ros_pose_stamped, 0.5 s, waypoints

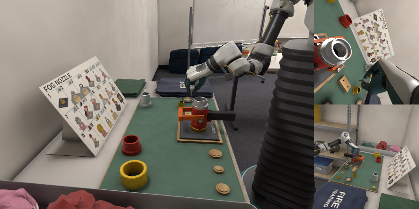R 434 -428 152, -29 -36 -89, 68 -73 7, 1, tips 15 35 125, 16 57 126, 6 44 69, -10 41 61, -22 40 55. Base. Camera 1227 -14 490, -72 -55 -42, -60 80 -2
pose: {position: {x: 0.4345, y: -0.4282, z: 0.1524}, orientation: {x: 0.907, y: 0.346, z: -0.207, w: 0.120}}
gripper: {position: 0.0009}
thumb: {thumb_x: 0.0149, thumb_y: 0.0347, thumb_z: 0.1247}
index: {index_x: 0.0158, index_y: 0.0572, index_z: 0.1257}
middle: {middle_x: 0.0062, middle_y: 0.0439, middle_z: 0.0688}
ring: {ring_x: -0.0103, ring_y: 0.0410, ring_z: 0.0612}
little: {little_x: -0.0216, little_y: 0.0402, little_z: 0.0551}
base: {forward: 0.0000, left: 0.0000, turn_left: 0.000}

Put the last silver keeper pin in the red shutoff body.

pose: {position: {x: 0.5264, y: -0.3516, z: 0.2409}, orientation: {x: 0.922, y: 0.300, z: -0.219, w: 0.107}}
gripper: {position: 0.0000}
thumb: {thumb_x: 0.0152, thumb_y: 0.0386, thumb_z: 0.1235}
index: {index_x: 0.0160, index_y: 0.0533, index_z: 0.1245}
middle: {middle_x: 0.0061, middle_y: 0.0437, middle_z: 0.0691}
ring: {ring_x: -0.0105, ring_y: 0.0412, ring_z: 0.0612}
little: {little_x: -0.0213, little_y: 0.0402, little_z: 0.0550}
base: {forward: -0.0001, left: 0.0000, turn_left: 0.000}
